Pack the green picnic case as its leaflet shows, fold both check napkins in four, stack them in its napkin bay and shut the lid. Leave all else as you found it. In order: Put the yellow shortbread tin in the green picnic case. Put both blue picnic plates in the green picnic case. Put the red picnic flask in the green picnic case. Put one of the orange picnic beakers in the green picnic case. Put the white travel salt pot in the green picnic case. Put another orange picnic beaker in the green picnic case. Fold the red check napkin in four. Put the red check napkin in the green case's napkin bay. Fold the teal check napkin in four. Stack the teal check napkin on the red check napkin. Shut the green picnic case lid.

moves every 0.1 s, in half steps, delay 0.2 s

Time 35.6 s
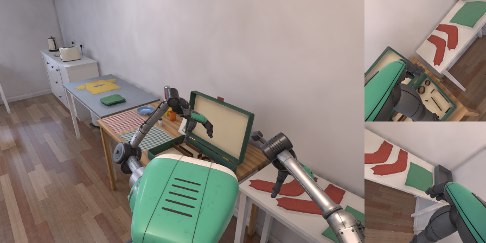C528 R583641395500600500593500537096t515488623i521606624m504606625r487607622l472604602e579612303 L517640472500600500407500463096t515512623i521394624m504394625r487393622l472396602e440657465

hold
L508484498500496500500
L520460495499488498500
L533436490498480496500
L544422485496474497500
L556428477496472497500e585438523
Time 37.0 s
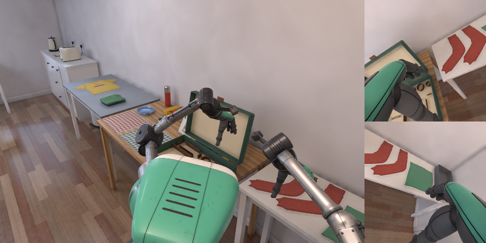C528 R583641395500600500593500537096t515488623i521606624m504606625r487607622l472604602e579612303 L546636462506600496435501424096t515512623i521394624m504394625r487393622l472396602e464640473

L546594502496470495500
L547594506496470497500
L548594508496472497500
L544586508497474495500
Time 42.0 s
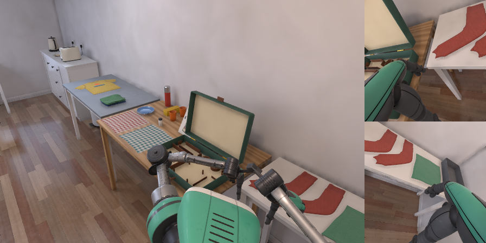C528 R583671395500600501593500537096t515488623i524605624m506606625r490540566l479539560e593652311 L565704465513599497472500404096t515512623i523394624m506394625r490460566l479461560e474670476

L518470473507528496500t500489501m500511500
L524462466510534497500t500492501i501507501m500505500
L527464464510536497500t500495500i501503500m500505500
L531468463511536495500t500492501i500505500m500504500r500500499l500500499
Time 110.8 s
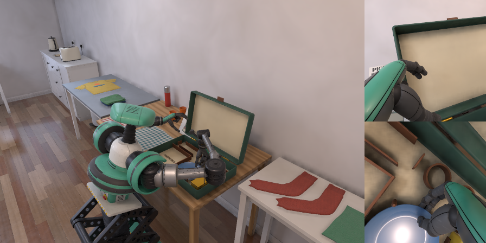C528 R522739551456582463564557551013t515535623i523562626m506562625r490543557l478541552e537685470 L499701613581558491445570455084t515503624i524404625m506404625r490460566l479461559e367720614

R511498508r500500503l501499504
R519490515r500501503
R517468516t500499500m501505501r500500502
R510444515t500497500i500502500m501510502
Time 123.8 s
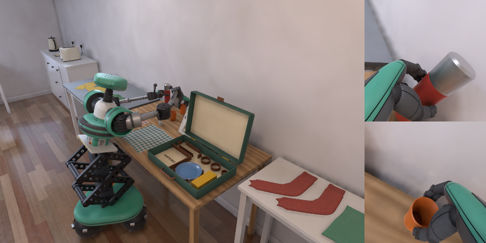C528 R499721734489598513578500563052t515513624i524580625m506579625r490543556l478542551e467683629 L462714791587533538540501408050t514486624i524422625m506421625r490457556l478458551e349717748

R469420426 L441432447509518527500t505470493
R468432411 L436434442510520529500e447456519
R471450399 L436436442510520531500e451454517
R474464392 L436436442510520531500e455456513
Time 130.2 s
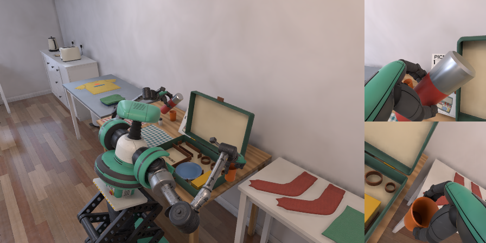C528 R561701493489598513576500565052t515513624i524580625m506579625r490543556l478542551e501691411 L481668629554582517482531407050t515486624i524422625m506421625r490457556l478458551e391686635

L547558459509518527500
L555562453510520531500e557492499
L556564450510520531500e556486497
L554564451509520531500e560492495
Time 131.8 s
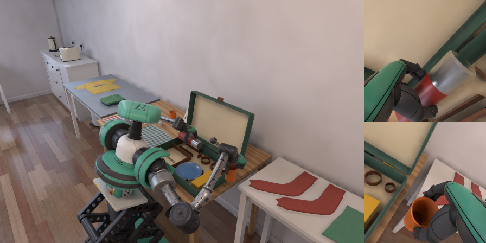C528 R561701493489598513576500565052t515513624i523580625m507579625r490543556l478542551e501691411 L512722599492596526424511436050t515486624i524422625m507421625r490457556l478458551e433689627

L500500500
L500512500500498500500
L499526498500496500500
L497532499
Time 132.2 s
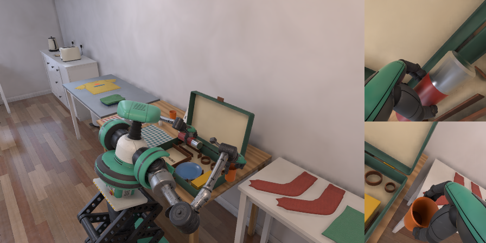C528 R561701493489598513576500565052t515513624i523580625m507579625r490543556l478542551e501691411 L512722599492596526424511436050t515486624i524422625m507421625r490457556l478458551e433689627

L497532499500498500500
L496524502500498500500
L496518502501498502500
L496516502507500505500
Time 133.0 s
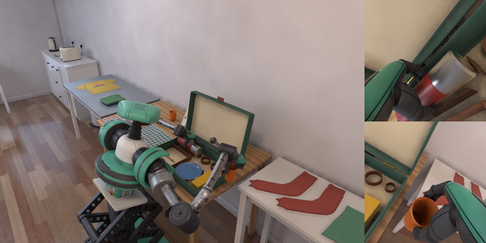C528 R561701493489598513576500565052t515513624i523580625m507579625r490543556l478542551e501691411 L511732599487594530425511435049t515486624i524422625m507421625r490457556l478458551e434693626

hold
L500502500t501477496i499511498m500511497
L497502499t500492499i500504499m500504499
L496500497t500501500i500499500m500499500
Lt500501500i500499500m500499500
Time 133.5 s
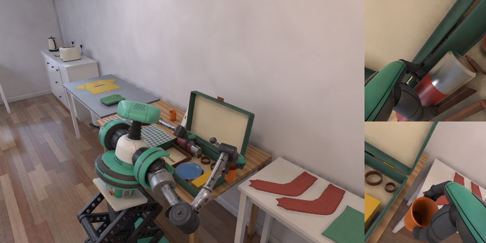C528 R561701493489598513576500565052t515513624i523580625m507579625r490543556l478542551e501691411 L511733599487594531425511435050t515486624i524422625m507421625r490457556l478458551e435693625

L499494498t500501500i500498500m500498500
L499474498t500502500i500498500m500497500e502480499
L497454499t500505500i500494500m500494500r500501502l500501502e504458498
L498436501m500496500r500501504l500501503e500436500
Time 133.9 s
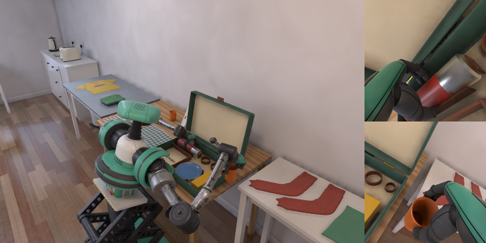C528 R561701493489598513576500565052t515513624i523580625m507579625r490543556l478542551e501691411 L510732599487594530425511435054t515488624i524420625m507419625r490457556l478458551e435693626

L495432507t500499500i500501500m499500500r500502510l501502508e490430503
L476434534496500497500t500489500i500506500m499506500r500501507e456448519
L456444564491502495500t500497500i500502500m500502500r500501505e417476536
L443460588487502495500t500495500i500503500m500503500e391498542
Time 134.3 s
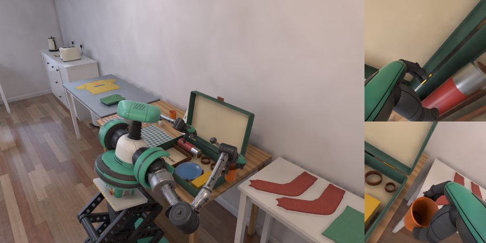C528 R561701493489598513576500565052t515513624i523580625m507579625r490543556l478542551e501691411 L510719600488595530425511435060t515491624i524417625m506416625r490460563l479460557e434682626

L440468596487502495500t500501500i500499500m500501500e382508536
L438476597488502493500i500501500m500501500e378510524
L438482597488500493500e376510514
L439486599488500493500
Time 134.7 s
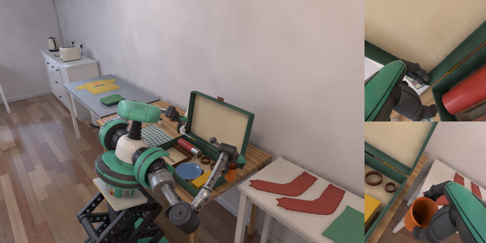C528 R561701493489598513576500565052t515513624i523580625m507579625r490543556l478542551e501691411 L498711617492597522424508435051t515486624i524420625m506420625r490460566l479461559e414680633

L442490600488502495500
L443494601488502495500
L444496603488502493500
L444500603488502493500
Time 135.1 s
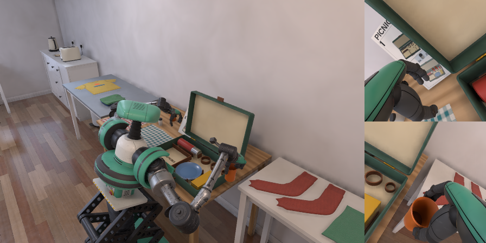C528 R560701493489598513576500565052t515513624i523580625m507579625r490543556l478542551e501691410 L485709638497599513424506435051t515486624i524420625m506420625r490460566l479461559e389682634

Rt501521497i499490499m500490498 L444500603488500493500
L444504603488500493500
L445506602488502493500
L446508604488502493500
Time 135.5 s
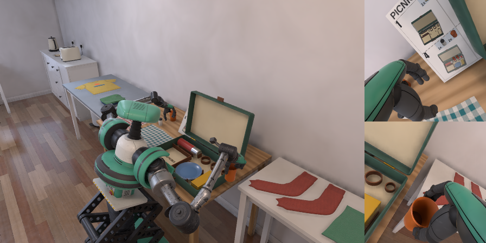C528 R561701493489598513576500565052t515513624i523580625m507579625r490543556l478542551e501691410 L473709659502600504424504435051t515486624i524420625m506420625r490460566l479461559e374685631

L446510604488500493500
L446512604488500493500
L449514601488502495500
L454512589490502494500e518498509
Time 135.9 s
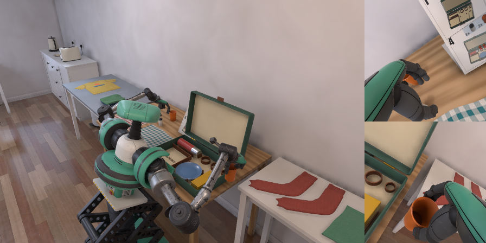C528 R561701493489598513576500565052t515513624i524580625m507579625r490543556l478542551e501691410 L462711680507600494423502436051t515486624i524420625m506420625r490460566l479461559e368686628

L464510571493500495500e520494510
L478504542496500497500
hold
hold
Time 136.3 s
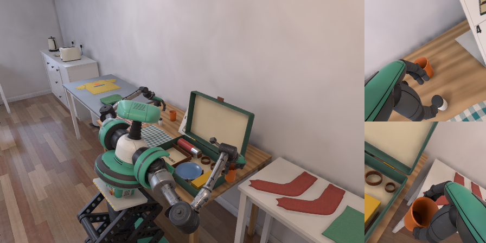C528 R561701493489598513576500565052t515513624i524580625m507579625r490543556l478542551e501691411 L453714697511598487423500437051t515486624i524420625m506420625r490460566l479461559e371686630

hold
L500500500
hold
L498514501
L496538500
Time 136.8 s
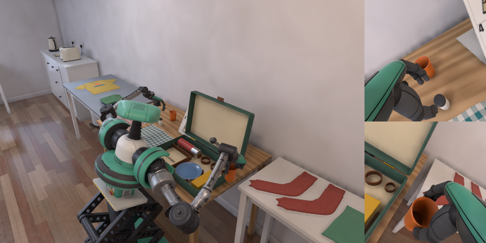C528 R561701493489598513576500565052t515513624i524580625m507579625r490543556l478542551e501691410 L452714698511598487422500437051t515486624i524420625m506420625r490460566l479461559e372686630

L495558498
L497560495
L503556492
L505552493i500499500
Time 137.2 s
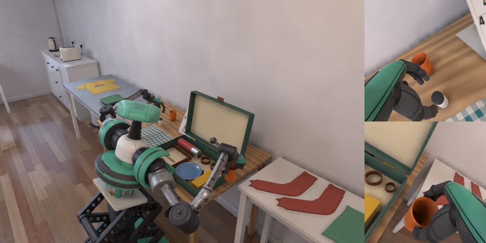C528 R561701493489598513576500565052t515513624i524580625m507579625r490543556l478542551e501691411 L452721698511599487422500437051t515486624i524420625m506420625r490460566l479461559e371687629

L505542493
hold
L500504500
hold
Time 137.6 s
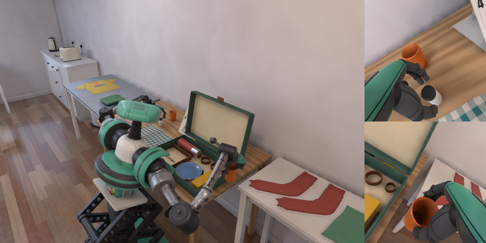C528 R561701493489598513576500565052t515513624i524580625m507579625r490543556l478542551e501691411 L452731696511599487422500437052t515486624i524420625m506420625r490460566l479461559e369689629

Lt500495500i500506500m500506500
Lt500489500i500511500m500511500
Lt500488500i500512500m500512500
Lt500489500i500511500
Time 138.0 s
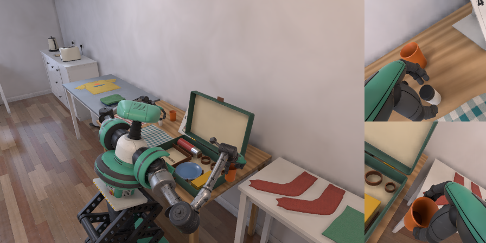C528 R561701493489598513576500565052t515513624i524580625m507579625r490543556l478542551e501691411 L453732696511599487422500437050t515486625i524421625m506421625r490460566l479461559e369689629

Lt500497500i500505500m500506500
Li499500500m500501500
Lt500495498i499501499m500504498r500500499
Lt501488497i499504499m500505498r500500497l500500497
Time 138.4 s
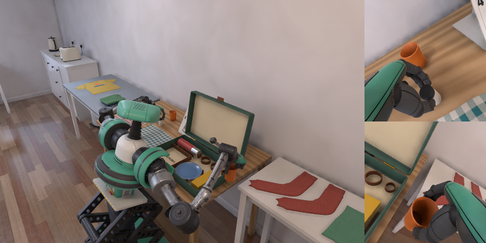C528 R561701493489598513576500565052t515513624i524580625m507579625r490543556l478542551e501691411 L453732696511599487422500437027t515475625i524434626m506432626r490460566l479461559e369689629

Lt501486496i500506498m500507497
Lr500500497
Rt501520497i500491499m499490498 Lt500487497i499507499m500508498r500500497l501499498
Ll501499498
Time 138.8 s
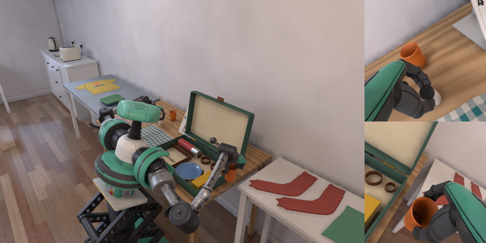C528 R561701493489598513576500565052t515513624i524580625m507579625r490543556l478542551e501691411 L453733696511599487422500437026t516474624i523434625m506433625r490460564l479460558e369689629

Lr500500497l501499498
Lr500500497l500500498
hold
L499484498r500499498l500500498
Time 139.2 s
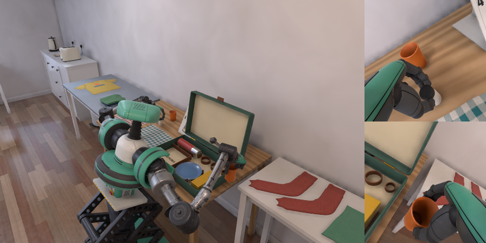C528 R561701493489598513576500565052t515513624i524580625m506579625r490543556l478542551e501691411 L453732696511599487422500437025t515474624i523435625m506433626r490460560l479459554e369689629

L499460498
L506442486
L522438463500504500500t501486497r499499499l500499499
L536448438500506500500
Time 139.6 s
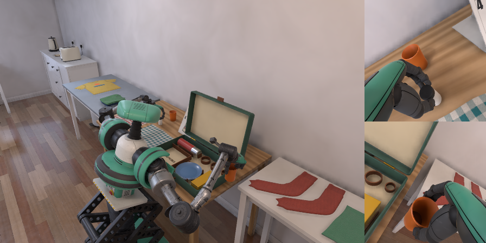C528 R561701493489598513576500565052t515513624i524580625m506579625r490543556l478542551e501691411 L452729696511599487422500437025t515474624i523435626m506433626r490459558l479459552e369689629

L547458419500508500500
L553466407500508500500r500499499
L556472404500508500500
L555476402498510501500e509492505
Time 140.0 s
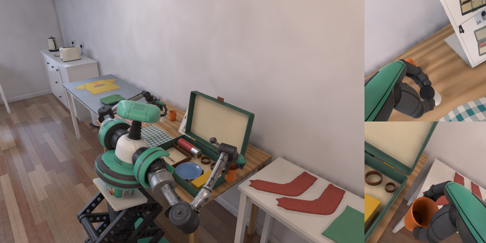C528 R561701493489598513576500565052t515513624i524580625m506579625r490543556l478542551e501691411 L460718685511599487420500440025t515474624i523435626m506433626r490459557l478458551e368687628

L555480402498510501500e514490506
L555480402500510500500
L556484399500508500500
L556486399500508500500
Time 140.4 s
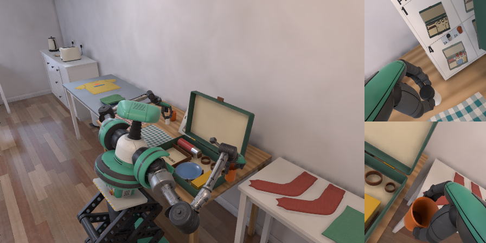C528 R561701493489598513576500565052t515513624i524580625m506579625r490543556l478542551e501691411 L472713665510599486417500445025t515474624i523435626m506433626r490458556l478458551e370686629

L556488399498510501500
L555488402498510501500
L556488401499508498500e551490513
L556490401499508498500
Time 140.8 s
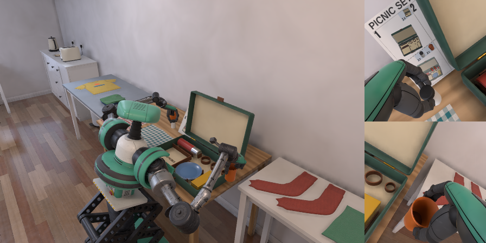C528 R561701493489598513576500565052t515513624i524580625m506579625r490543556l478542551e501691411 L484710644508599486413500450025t515474624i523435626m506433626r490458556l478458551e377685632

L556492401500510500500
L556494401500510500500
L556494401500510500500
L556494401500508500500t502487497m499508497r500499499e584486499
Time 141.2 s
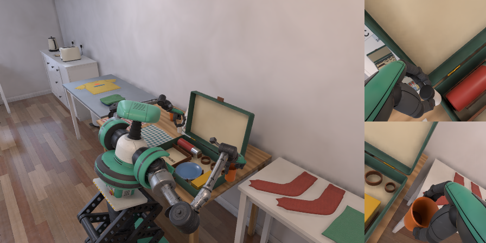C528 R561701493489599513576500565052t515513624i524580625m506579625r490543556l478542551e501691411 L496708623508599485410500456025t515474624i523435626m506433626r490458556l478458551e389684634

L557496403500508500500e586482494
L560496404499508498500e587482487
L560498404499510498500
L559498402499510498500
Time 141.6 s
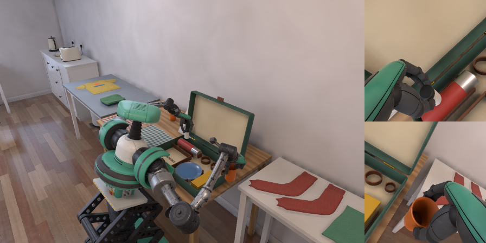C528 R561701493489599513576500565052t515513624i524580625m506579625r490543556l478542551e501691411 L508707603506599485408500461025t516474624i523435626m506434626r490457556l478458551e407681634

L560502404500508500500
L564502407500508500500e592486460
L565504406499508498500e588486453
L565504406499508498500e585490445
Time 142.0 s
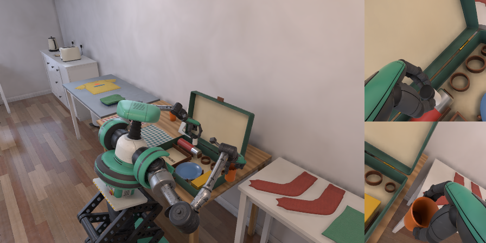C528 R561701493489599513576500565052t515513624i524580625m506579625r490543556l478542551e501691410 L522707582505599484405500468025t516474624i523435626m506434625r490457556l478458551e426679629

L566504408499508498500e583490437
L568508411499508498500
L572512414499510498500
L577514416499510498500t500487496
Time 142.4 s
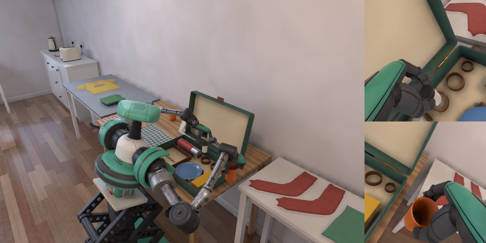C528 R561701493489599513576500565052t515513624i524580625m506579625r490543556l478542551e501691411 L534708565504599484404500473025t516474624i523435626m506434625r490457556l478458551e445676618

L579520421499508498500e563492414
L577520429501506497500e553482412
L570518443501506497500e543494419
L549514463
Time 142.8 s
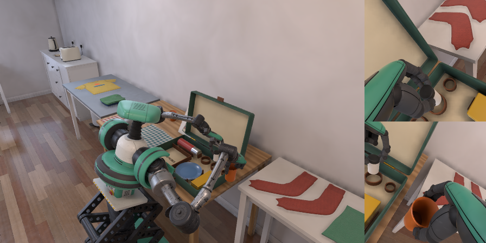C528 R561701493489599513576500565052t515513624i524580625m506579625r490543556l478542551e501691411 L552712545502599483402499480025t516474624i523435626m506434625r490457556l478458551e460676601

Rt502519497i498491499m500491498 L523506484499502498500
hold
hold
Rt502521497i499490499m500490498 L499498503499500498500
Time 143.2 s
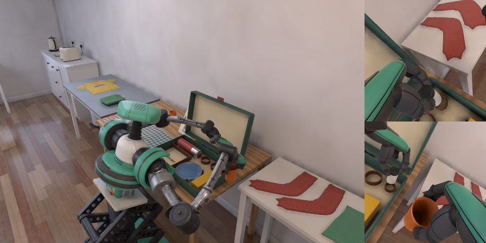C528 R561701493489598513576500565052t515513624i524580625m506579625r490543556l478542551e501691411 L562715536502599484401499483025t516474624i523435626m506434625r490457556l478458551e466676588

Rt502522497 L501508502498500496500
L500524504498500496500
L498536505499500494500
Rt501521497 L498536505
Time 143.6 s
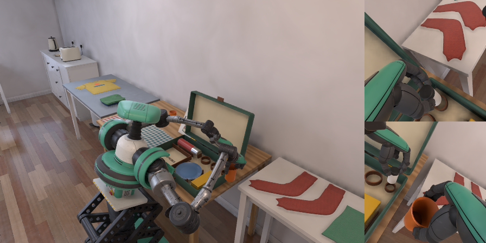C528 R561701493489598513576500565052t515513624i523580625m506579625r490543556l478542551e501691411 L562715537504598483401501483025t516474624i523435626m506434625r490457556l478458551e466676589

L499532503498500496500t499487497i500506498
L501526502
L500524500
L499520498
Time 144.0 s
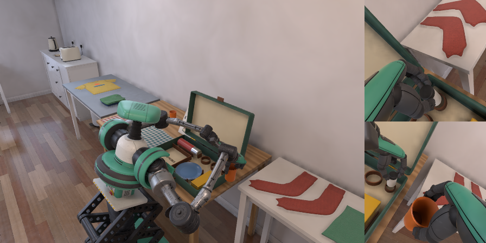C528 R561701493489598513576500565052t515513624i523580625m506579625r490543556l478542551e501691411 L562723538507598482401504483025t516474624i523435625m506434626r490457556l478458551e465680592

L499514498
Rt501520497
hold
hold
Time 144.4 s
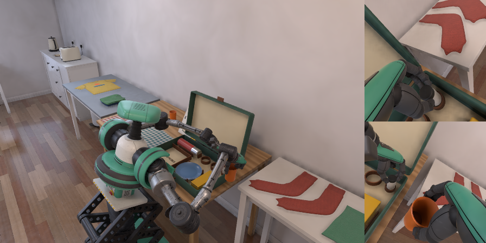C528 R561701493489598513576500565052t515513624i523580625m506579625r490543556l478542551e501691411 L562727537507598482402504483024t514474624i524436625m506434625r490457556l478458551e465683592

L500508500
L499514498t501490498i499504499m500505498e501500497
L500504500t500497499i500501499m500502499
L499486503t500501500i500499500m500499500
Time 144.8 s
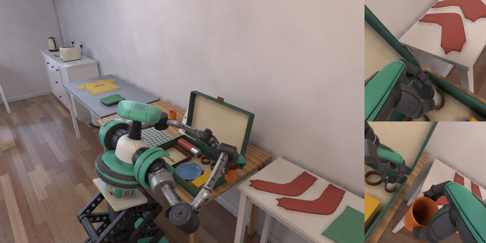C528 R561701493489598513576500565052t515513624i523580625m506579625r490543556l478542551e501691411 L563729537507598482401504483025t514474624i524436625m506434625r490457556l478458551e465683592

L499486503t500501500i500499500m500499500
Rt500520497 L498490501t500501500i500498500m500498500
L500476500t500502500i500497500m500498500
L500454500t500505500i500493500m500494500r500501501l500501501
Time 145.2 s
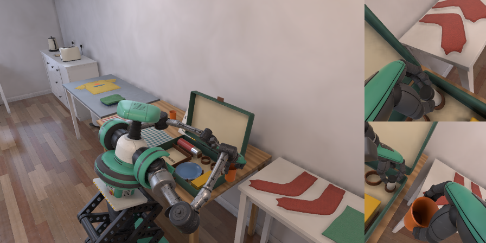C528 R561701493489598513576500565052t515513624i523580625m506579625r490543556l478542551e501691410 L563727538507598482402504483028t514476624i524434625m506432626r490457556l478458551e465682592

L499436498t500505500i500492500m500493500r500501502l501502503
R497498504 L495430503t501501500i500497500m500498500r500501505l500502505
R491498527 L477422518500494500500t501505500i500494500m501495499r500501504l500500504e482448518
R480500554 L457420539501488502500t501510500i500490500m501491499r500501507l500500503e465428537
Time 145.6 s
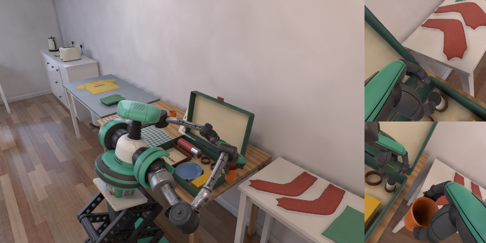C528 R561701493489598513576500565052t514513624i523580625m506579625r490543556l478542551e501691410 L562717537507598482402504483039t514480624i524427625m506426626r490458557l479460553e465679592

R471500581 L441422553501484502500t500515500i500485500m500485500e455434549
R464498595 L434428561501482502500t500517500i500483500m500484500r500501504l500500502e450450553
R463498603 L430438567501480502500r500500502e446464558
R463500603 L431448574499480503500m500494500l500500502e442474559
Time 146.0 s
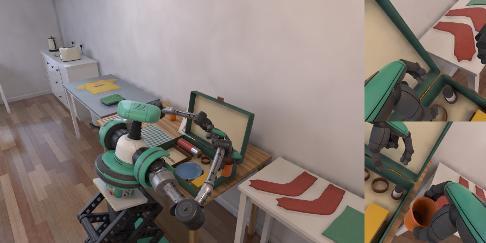C528 R556701506489599513576500565052t514513624i523580625m506579625r490543556l478542551e506689413 L553701546509598483403504474062t515492624i524414625m506414625r490460565l478460557e459667598

R463500603 L431454578499482503500t500502500
R463498603 L430456581501482502500
R461500602 L429464583501480502500
R463498603 L433470586499480503500l501501501
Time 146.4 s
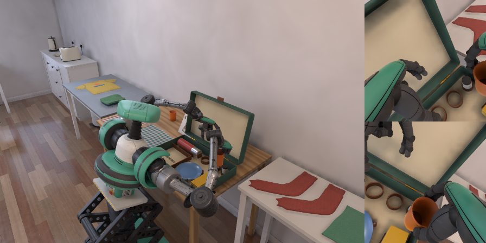C528 R549701527489599513576500565052t514513624i523580625m506579625r490543556l478542551e520684424 L539690561511598484408504461080t515501624i524406625m506406625r490460566l478460559e447661610

R463498603 L434474588499480503500
R464498600e548476594 L433476591499480503500
R469498586t501519497e535478585 L434478592501482502500
R475498568e523480569 L436484593501482502500
